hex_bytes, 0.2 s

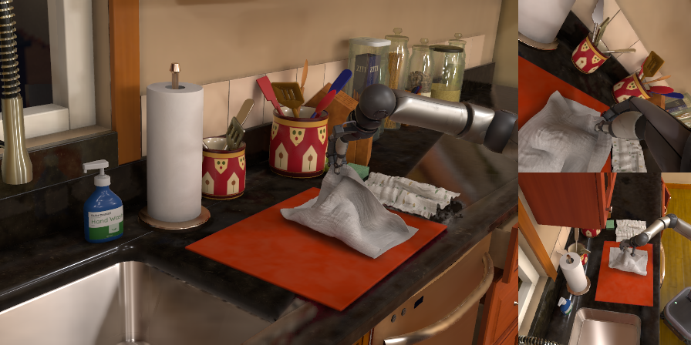R 192 441 1324, 1 100 4, -42 -3 91, 0, tips 14 42 104, 17 53 105, 3 52 106, -10 46 102. Camera 1487, 2 33 95, 100 -5 0

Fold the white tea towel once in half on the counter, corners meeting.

7AD9269277887C48B6FFF800800800800800800800800800800800800
